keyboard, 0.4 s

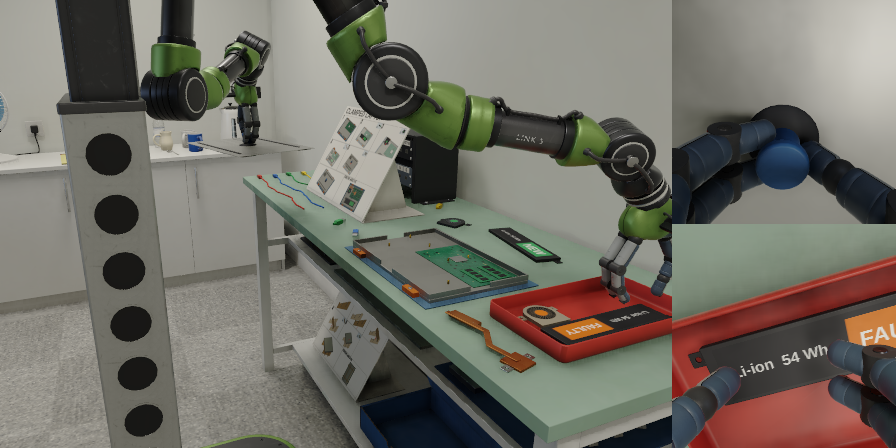R 472 355 789, 0 100 0, -98 0 -21, 51, tips 0 -34 146, 12 33 147, -12 33 147. L -242 209 1482, 0 100 0, -47 0 88, 12, tips 0 16 144, 12 -13 146, -12 -12 145. Base. Camera 423, 0 30 96, 100 1 0

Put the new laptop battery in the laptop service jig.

R> f1 s2 x1 L> r1 s2 x12 B 4 14 0.0
